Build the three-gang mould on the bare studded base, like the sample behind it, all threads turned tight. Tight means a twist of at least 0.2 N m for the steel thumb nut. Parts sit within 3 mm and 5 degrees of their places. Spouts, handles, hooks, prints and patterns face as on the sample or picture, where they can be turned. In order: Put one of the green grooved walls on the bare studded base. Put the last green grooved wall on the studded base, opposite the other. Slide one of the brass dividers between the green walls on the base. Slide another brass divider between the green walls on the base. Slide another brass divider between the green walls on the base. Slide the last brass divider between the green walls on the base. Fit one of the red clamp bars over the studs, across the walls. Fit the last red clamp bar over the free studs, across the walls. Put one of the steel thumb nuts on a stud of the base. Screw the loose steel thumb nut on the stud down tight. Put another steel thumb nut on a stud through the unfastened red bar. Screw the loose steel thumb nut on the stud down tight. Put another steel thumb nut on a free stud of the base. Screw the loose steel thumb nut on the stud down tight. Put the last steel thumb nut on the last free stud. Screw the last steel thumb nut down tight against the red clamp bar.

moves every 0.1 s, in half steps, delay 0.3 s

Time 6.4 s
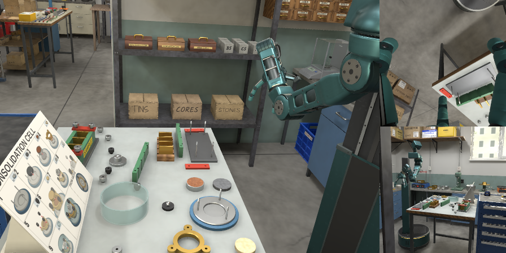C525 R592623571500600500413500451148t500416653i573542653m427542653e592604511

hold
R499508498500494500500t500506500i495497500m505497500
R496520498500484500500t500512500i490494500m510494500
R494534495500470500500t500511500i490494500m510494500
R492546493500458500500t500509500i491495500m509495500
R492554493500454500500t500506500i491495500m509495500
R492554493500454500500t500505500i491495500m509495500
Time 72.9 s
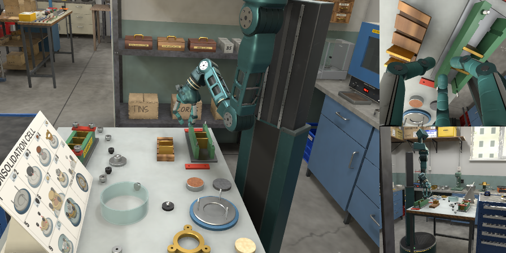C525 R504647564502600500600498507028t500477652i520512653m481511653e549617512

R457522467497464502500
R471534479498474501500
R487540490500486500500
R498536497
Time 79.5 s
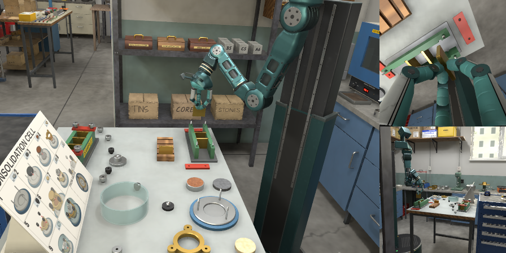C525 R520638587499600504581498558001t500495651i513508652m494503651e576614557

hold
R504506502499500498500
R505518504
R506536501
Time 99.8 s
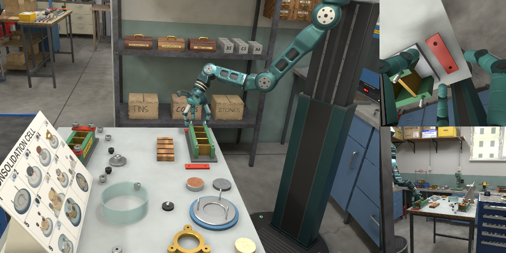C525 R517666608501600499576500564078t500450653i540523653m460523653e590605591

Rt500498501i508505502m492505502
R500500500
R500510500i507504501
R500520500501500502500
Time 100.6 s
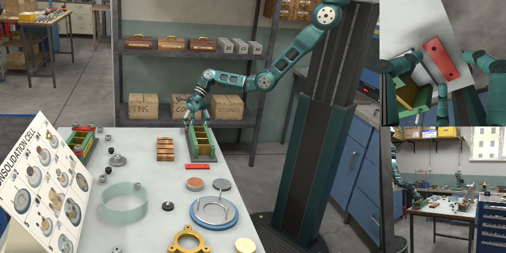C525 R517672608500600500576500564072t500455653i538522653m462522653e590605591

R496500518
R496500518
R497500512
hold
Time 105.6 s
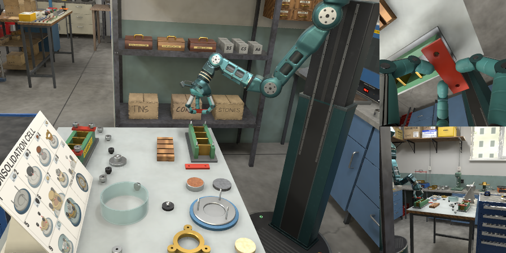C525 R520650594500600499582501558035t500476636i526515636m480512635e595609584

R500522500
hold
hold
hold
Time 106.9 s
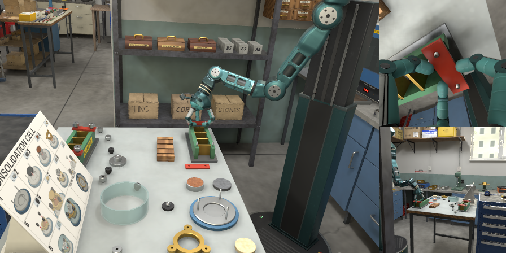C525 R521663590500600498581501558035t500476636i526515636m480512635e598610582

hold
Rt500505497i489494495m507497496
R502502499t500502499i496498499m502499499
Rt500499500i500500501m499500500
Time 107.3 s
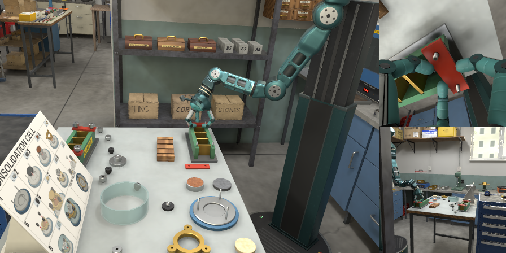C525 R521665590500600498582502558035t500476635i526515636m480512635e598610582

R502500499t500498500i501500500m499501500
R502498499t500497500i501501500m498501500
Rt500497500i501501501m497502500
R500498500t500494501i504502506m493504502
Rt500494502i504502507
Ri502501503m495503502
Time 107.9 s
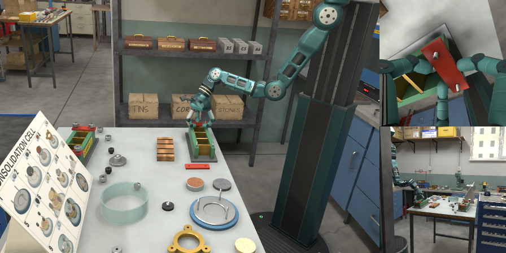C525 R521664590500600498582501558039t500474635i528516637m478512635e598611582

R500494500i498499498
R500474500t500499501i497498495
R500452497t500498503i501500500m496502505
R499442488500494500500t500493509i507504509m493504511
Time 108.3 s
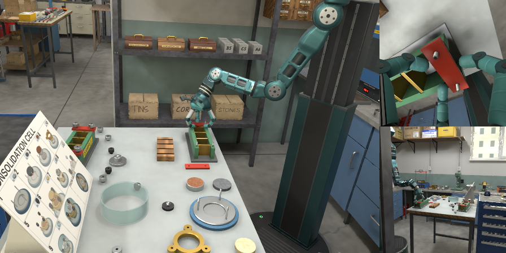C525 R521664590500600498582501558051t500468637i532518643m472516637e598611582

R498446471500486500500t500490514i506504512m491505514
R494460439502476499500i506504510m493504510
R488476406502468499500t500496505
R485488383502462499500
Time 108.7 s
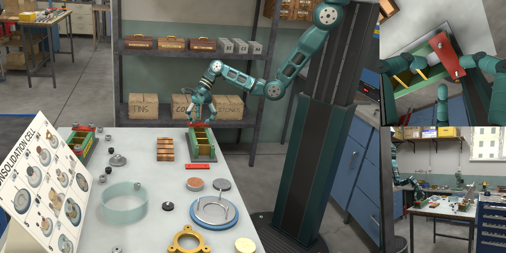C525 R521654589500600498580501560061t500463644i535520646m466520645e597610582

R487496371500460497500
R488500370500458497500t500498501
R487502369502458499500
R487508376500460500500
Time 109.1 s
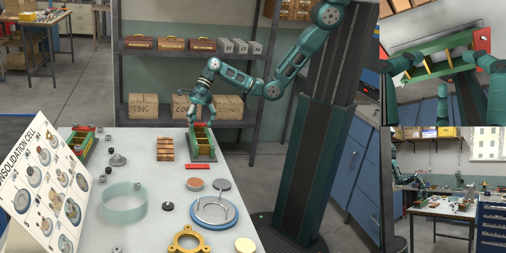C525 R518650568501600500563500578072t500457652i539522653m461523652e593609577

R491516383499460498500
R497528404499460498500
R501542429498462501500
R508558461496468505500
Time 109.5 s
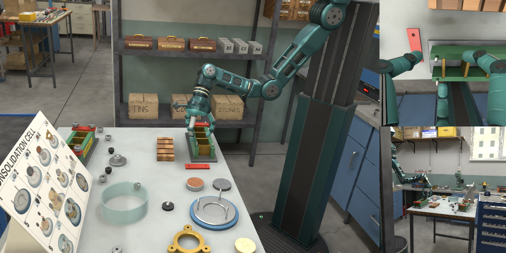C525 R516651541502600501537498593073t500455653i539522653m461523652e586605567

R513566487495474504500
R512560499497484502500
R503546500
R500526500
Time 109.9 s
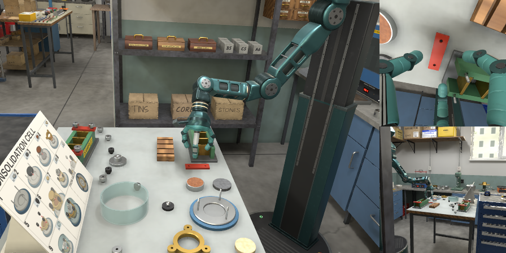C525 R517661528501600501512499599073t500455653i539522653m461523652e582602561

R498510501
hold
hold
R501510502
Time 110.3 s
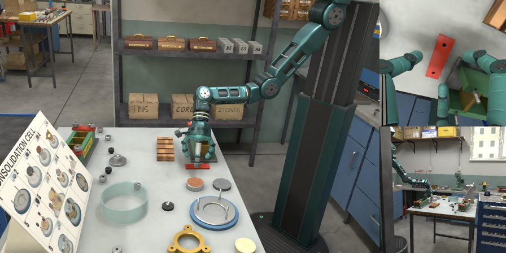C525 R517669528500600500507500600073t500455653i539522653m461523652e582602561

R501522502
R498524501
R499520498
R501512494
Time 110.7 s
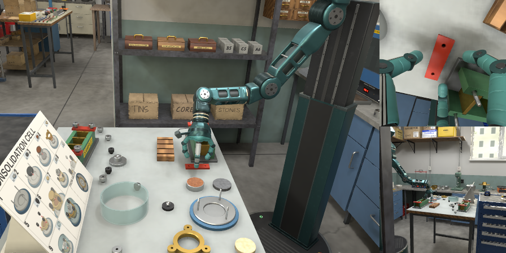C525 R518671529500600500507500600073t500455653i539522653m461523652e582602561

R501504489
R499500486
R499498486
R497498487
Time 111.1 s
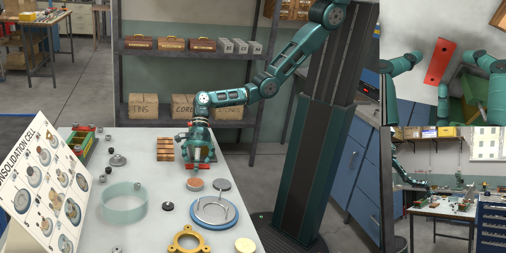C525 R517675528500600500507500600073t500455653i539522653m461523652e581601560

R497500487
Rm501499500
R500500497
R501498502
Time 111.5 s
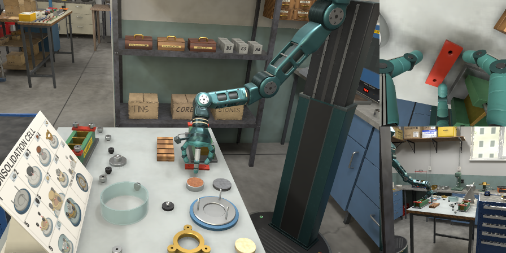C525 R517674525500600500507500600074t500455653i539522653m460523652e580600559

R502496506t500503496i497498496m503498498
R501494507t500508490i492496489m507496490
R501492507t500510488i496498493m504498493
R499492506t500504494i497498493m503498493
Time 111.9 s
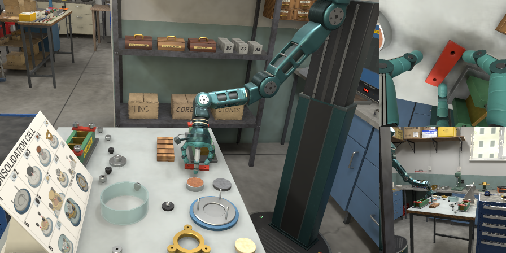C525 R517674525500600500507500600073t500455653i539522653m461522652e580600558

R501496504t500503496i498499495m503498494
Rt500505501i492496498m508496498
Rt500498503i499499498m501499498
Rt500500498i500500498m500500498
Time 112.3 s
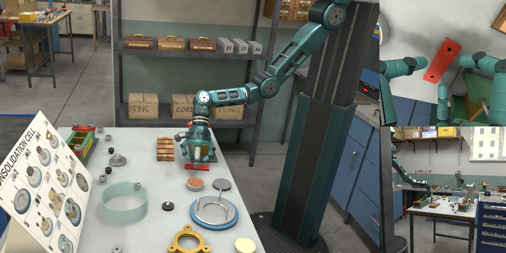C525 R517673526500600500507500600057t500464642i532518643m468519644e581600559

Rt500504498i493496496m507496496
R500502500t500500499i501501499m499500499
R502516503499498498500t500499499m498501500
R504530505t500498498
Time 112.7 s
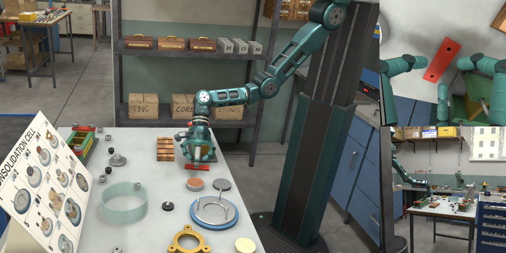C525 R517673526500600500507500600051t500465642i529517640m471517640e581601559

R501534504500498500500
R498530501
R500518500
Rt500500499
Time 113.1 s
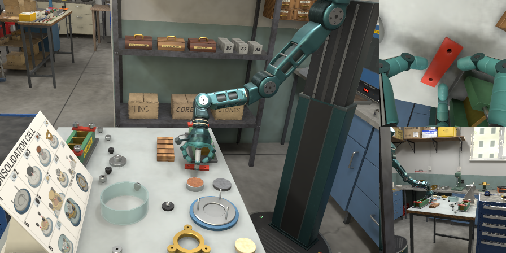C525 R518677527501600500506500600051t500466639i529517639m471517639e580600560

Rt500506498i496498498m505497498
hold
Rt500504498i496498498
Rt500496501i496498499m504498499
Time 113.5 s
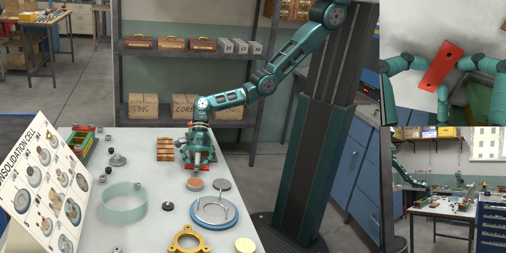C525 R518679527500600500505500600051t500466638i529517638m471517638e578598559

Ri495497500m501500500
hold
Ri496497500
Rt500502499i498499498m503498498
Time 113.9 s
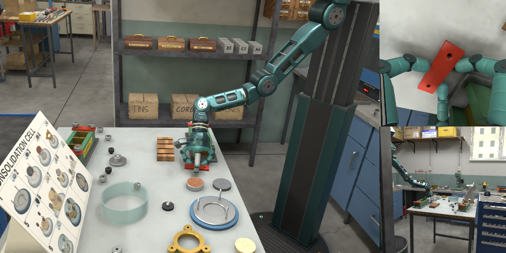C525 R518680527500600500505500600042t500469637i525514636m475514637e578598559

Rt500506498i494496496m508495496
Rt500509496i490494493m512493493
Rt500509496
Rt500510495i491495495m510494495
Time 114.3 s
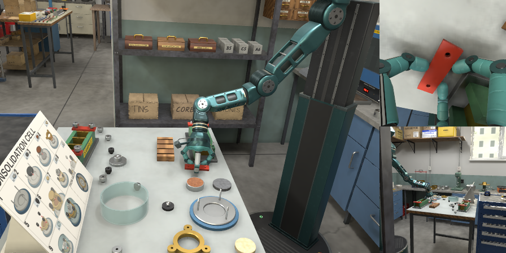C525 R518680527500600500506500600039t500468637i521512636m476514636e578599559

Rm507496497
Ri492495495
Ri493495495
R500486500
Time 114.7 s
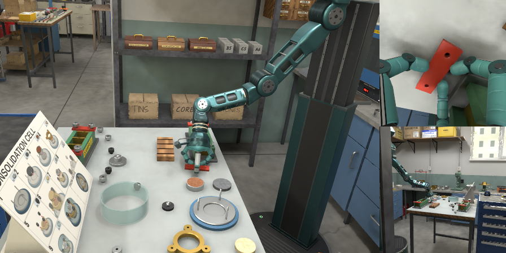C525 R518680527500600500505500600033t500468636i519511635m481511634e578599559

R500464500i493494495m505496497
R499436496501498502500i493494495m505496497
R499412488506494501500i493494495m505496497
R501406489507490502500i494494495m505496497
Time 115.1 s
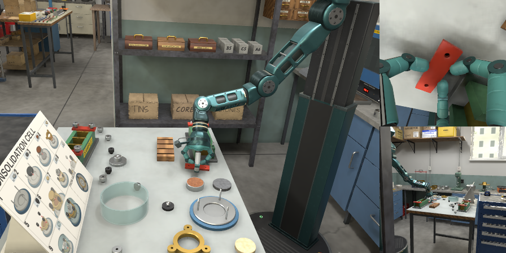C525 R518678527500600500505500600032t500468636i518511635m482510634e579599559

R508416501505486504500i494493495m505496497
R516432528501486502500i494493495m505496496
R521444557499490498500i494493495m504495496
R523460576496492495500i494493495m504495496
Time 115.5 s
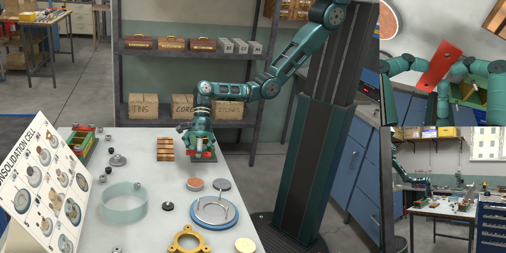C525 R518661525498600503500497600032t500468636i518511635m482510635e582601559

R524476577496492495500i494492495m504495496
R519496564i495492495m504495496
R511520540499496496500i495492495m504495497
R506536521i495492495m504495497
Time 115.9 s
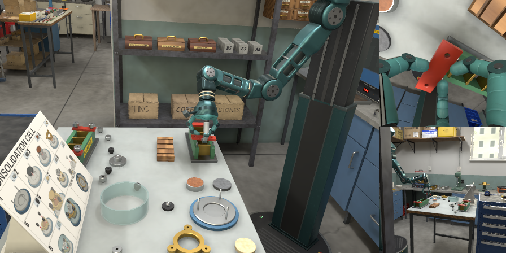C525 R522650537499600502492498600032t500468636i518511635m482510635e585604564

R502540506i495492495m504495497
R501530502i495492495m504495497
R500514500i495491495m503495497
Ri495491495m503495497
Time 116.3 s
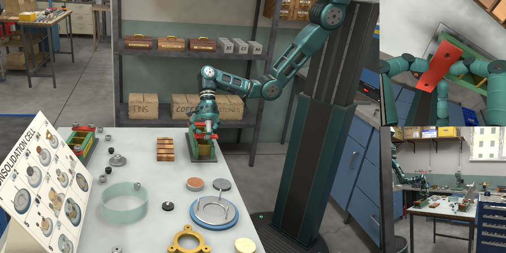C525 R525655545501600501490499599032t500468636i518511635m482510635e587606568

Ri495491495m503495497
Ri495491495m503495497
R500504500i495491495m503495497
R500512500502500499500i496491495m503495497
R500520500502500496500t500511494i496491495m502495497
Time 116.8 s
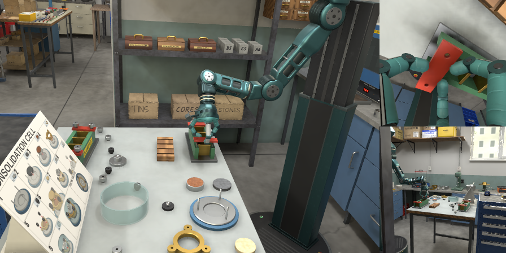C525 R525658545501600501490499599032t500468636i518511635m482510635e588606568

R499520498i496491495m502495497
R500520500i496490495m502495497
R502520499i496490495m502495497
R502516499i496490495m502495497
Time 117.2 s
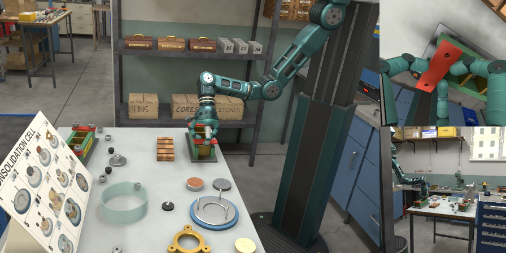C525 R525660545502600502490498599032t500468636i518511635m482510635e587606568

Ri496490495m502495497
Ri496491495m502495498
Ri496491495m502495498
Ri496491495m501495498
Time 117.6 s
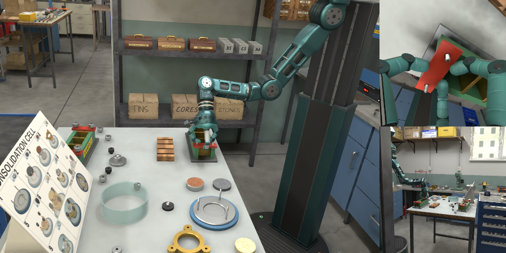C525 R525664545503600502490499599032t500468636i518511635m482510635e587605568

Rt500506498i498495498m501497499
R501500502t500500501i499500500m501500500
R501498502i501500500m499500500
R500498500t500499502i502501500m498501500
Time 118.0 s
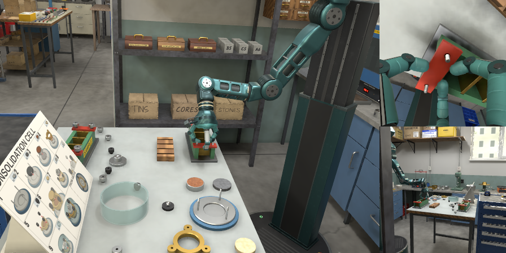C525 R524664545503600502490499599032t500468636i518511635m482510634e587605568

R500498500t500498503i502501500m497502500
Rt500499504i503502500m497502500
R500498500t500498504i503502500m497502500
Rt500500501i506503500m495503500
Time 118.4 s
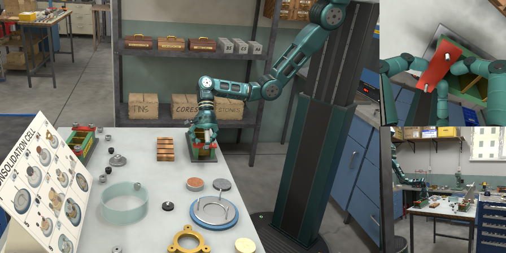C525 R525664545503600502490499599035t500467638i519511635m481511635e587605568

Rt500499500i507504502m494504503
R500498500t500501498m494503503
R500482500t500502496
R500460500
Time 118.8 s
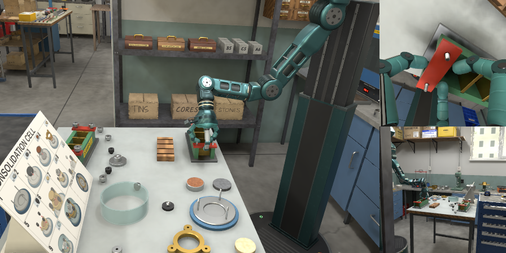C525 R525664545503600502490499599042t500465642i523513635m477513635e587605568

R500446500t500501498
R500442500i501500501
R500450500
R500462500
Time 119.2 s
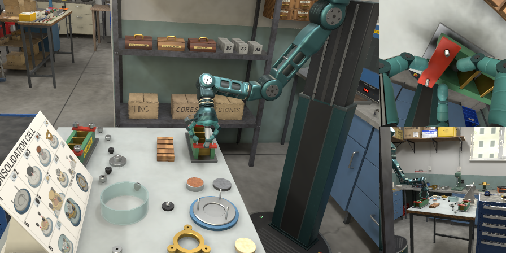C525 R525660545503600502490499599049t500467638i528516637m472516637e587605568

R499478498
hold
hold
hold
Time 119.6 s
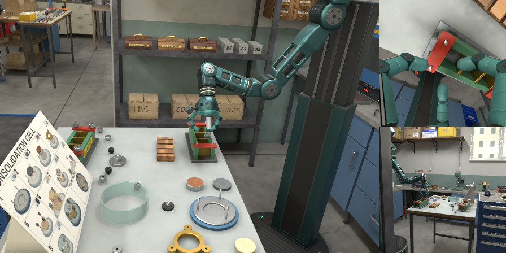C525 R525649545503600502490499599049t500467638i529517638m472516637e586605568

Rt500498502i501501502m498501502
Rt500489509i510506509m490506509
Rt500473515i525515515m474515516
Rt500458512i535520512m465520513
Rt500466506i530517506m469518506
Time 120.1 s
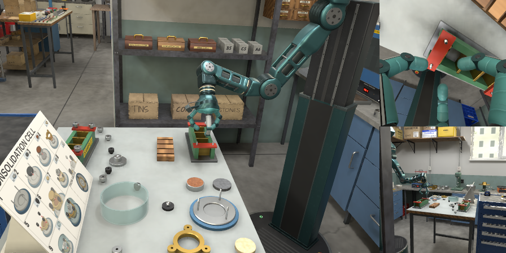C525 R525648545503600502490499599052t500466639i530517639m471517639e585604568

Rt500476500i521512500m479512500
hold
Rt500495499m496502499
Rt500498499
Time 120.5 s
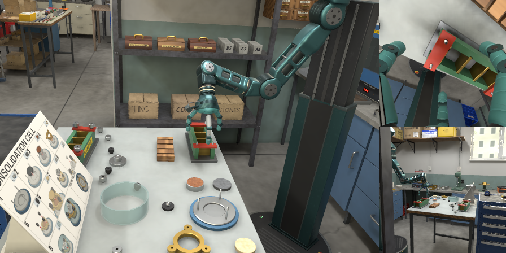C525 R524648545503600502490499599136t500423654i566538654m434538654e585604568

hold
B504500501
B512500502
B522500504
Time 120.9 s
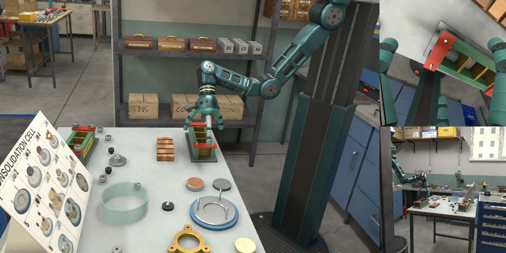C525 R524648545503600502490499599148t500416652i573542653m427542653e585604568

B532500506
B541500508
B549501510
B556501512
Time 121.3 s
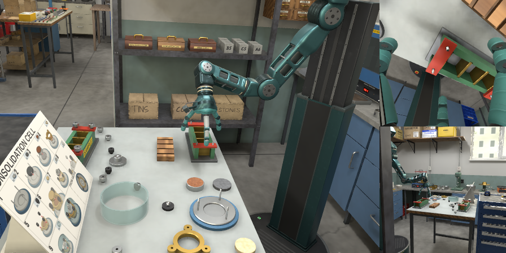C525 R521648541502600501489499599148t500415652i573542653m427542653e582604564

B562501511
B566501511
B569501512
B570501513
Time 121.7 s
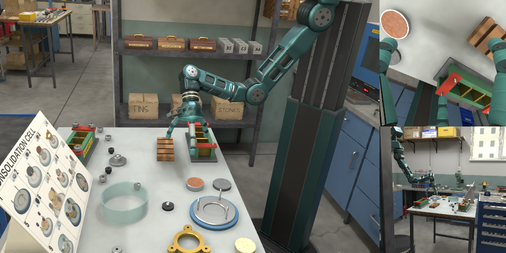C525 R506648521503600502486499599148t500415652i573542653m427542653e568604549

R500500500 B570501512
B568501512
B566501512
B561501511
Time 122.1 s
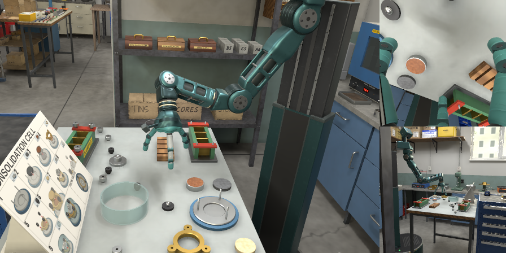C525 R486648496503600502482499598148t500415652i573542653m427542653e548604526

B554500510
B548500508
B540500508
B530500507
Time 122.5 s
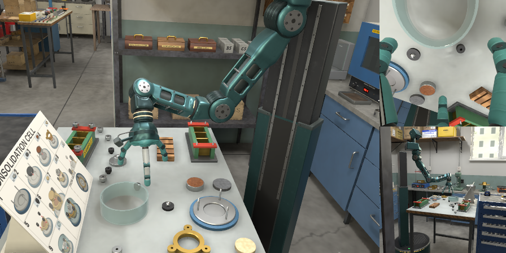C525 R470649472503600502479498598148t500415652i573542653m427542653e530604504

B520500504
B510500502
hold
hold
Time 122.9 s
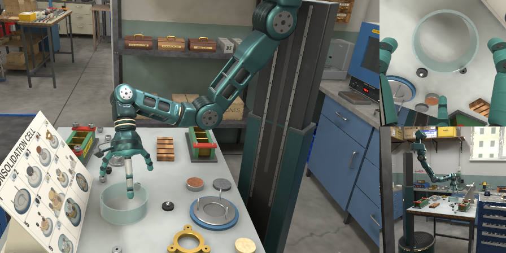C525 R460649458503600502477498597148t500415652i573542653m427542653e519604490

R503502478498512501500t500505501i497498500m503498500
R503508445500524503500t500510501i492495500m508496500
R503514412500538503500t500513500i490494499m510494499
R502516392500548503500t500510499i491495499m509495499
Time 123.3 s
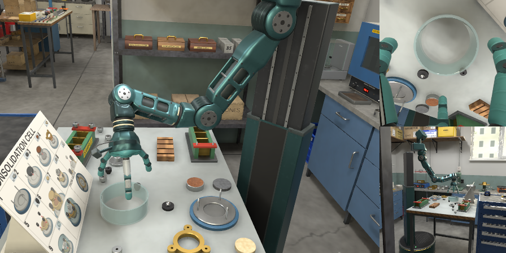C525 R460648457502600502478499597148t500415652i573542653m427542653e517604487

R504516381498556504500t500507499i491495499m509495499
R505516380498556504500t500505500i490494500m511494500
R504518391497552502500t500505500i489494500m511494500
R501522403497546502500t500506500i489494500m511493500
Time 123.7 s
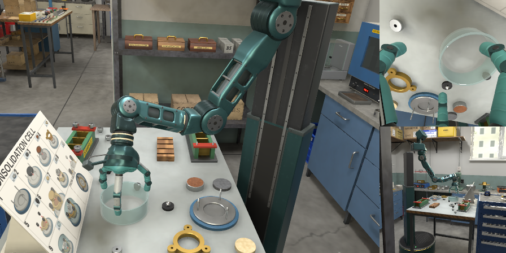C525 R460651437502600502507498600125t500430652i561535652m439535652e520605481

R501534429498538501500t500507500i489494500m511494500
R501544452498526501500t500508500i489494500m511494500
R501546479498514501500t500509500i489494500m511494500
R501538494t500509500i490494500m510494500
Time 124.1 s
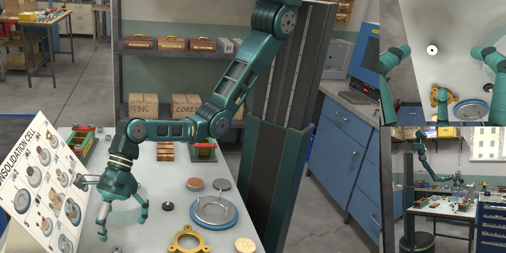C525 R461656415501600500542500591100t500436652i549528652m452528652e522603471

R500524503t500509500i490494500m510494500
Rt500510500i490494500m510494500
Rt500512500i490494500m510494500
Rt500512500i491495500m505497500
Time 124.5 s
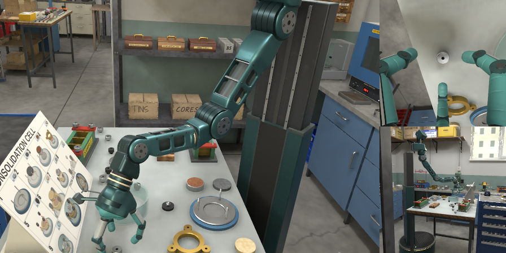C525 R461665411500600500550500586074t500447652i536521652m464521652e522601467

Rt500512500i496498500m504498500
R500500500t500512500i497498500m503498500
Rt500504499i493496498m506496498
Rt500501500i499499500m501499500
